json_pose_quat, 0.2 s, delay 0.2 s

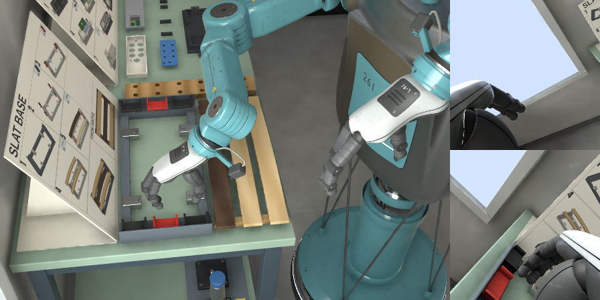R 620 -8 81, 1 1 -100, 94 -34 0, 56, tips 15 8 124, 21 78 126, 4 80 126. L 468 289 397, 0 0 -100, -100 0 0, 96, tips 15 12 123, 21 -106 124, 4 -106 125. Base. Camera 877 657 961, -33 -61 -72, -89 46 2
{"right": {"position": [0.620, -0.008, 0.081], "rotation": [0.001, -0.819, -0.573, -0.005], "gripper": 0.056, "thumb": [0.015, 0.008, 0.124], "index": [0.021, 0.078, 0.126], "middle": [0.004, 0.080, 0.126]}, "left": {"position": [0.468, 0.289, 0.397], "rotation": [0.000, 0.707, -0.707, 0.001], "gripper": 0.096, "thumb": [0.015, 0.012, 0.123], "index": [0.021, -0.106, 0.124], "middle": [0.004, -0.106, 0.125]}, "base": [0.000, 0.000, 0.000]}

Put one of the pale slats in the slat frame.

{"right": {"position": [0.524, -0.040, 0.083], "rotation": [0.002, -0.819, -0.573, -0.002], "gripper": 0.045, "thumb": [0.015, 0.017, 0.124], "index": [0.021, 0.077, 0.126], "middle": [0.004, 0.077, 0.125]}}
